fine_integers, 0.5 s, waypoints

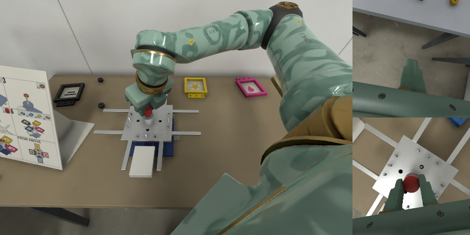R 449 -214 150, 35 1 -94, 2 -100 0, 28. L 357 518 171, 30 30 -90, 71 -71 0, 0. Base. Head -43 49. Camera 146 -53 492, 48 -45 -76, -68 -73 0
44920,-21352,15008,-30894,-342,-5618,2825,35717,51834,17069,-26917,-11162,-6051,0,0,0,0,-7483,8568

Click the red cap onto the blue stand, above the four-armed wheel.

44820,-21330,13185,-30915,-343,-5467,0,35754,51835,17050,-26918,-11162,-6045,40,-10,8,2,-7468,8568
